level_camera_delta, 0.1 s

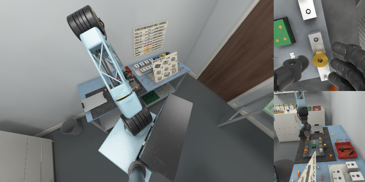R -131 875 623, 1 100 0, 24 0 -97, 36, tips 0 -30 176, 30 28 178, 0 29 178, -30 28 178. Base. Camera 968, 0 82 57, 100 0 0

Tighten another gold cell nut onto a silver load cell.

R500497500500454500499t500500500i500500500m500500500r500500500 B500500500
